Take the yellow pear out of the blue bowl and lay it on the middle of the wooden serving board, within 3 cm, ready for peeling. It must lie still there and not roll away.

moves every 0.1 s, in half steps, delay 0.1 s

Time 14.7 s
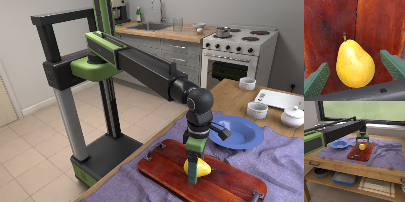C529 R527644383500600500460500408101e515577404

R500428500e500442500
R500426500e500440500
R500426500e500440500
R500426500e500440500
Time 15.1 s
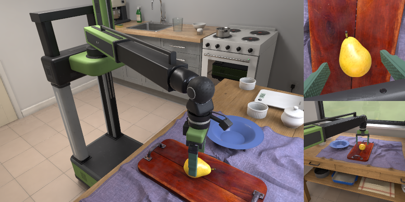C529 R527634383500600500460500408101e515567404

R500428500e500440500
R501426498e500440500
R501428498e500440500
R500434500e499440502
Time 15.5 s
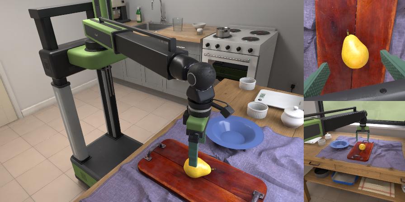C529 R527624383500600500460500408101e515557404

R500446500e499448502
hold
hold
hold
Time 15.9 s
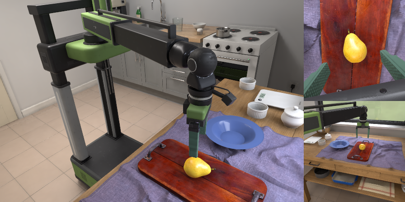C529 R527615383500600500460500408101e515549404

hold
hold
hold
hold
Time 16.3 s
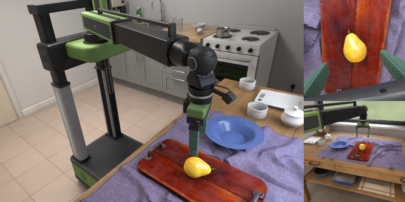C529 R527615383500600500460500408101e515548404

hold
hold
hold
hold
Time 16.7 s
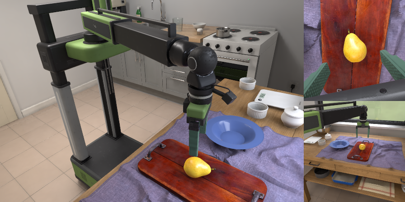C529 R527615383500600500460500408101e515548404

done
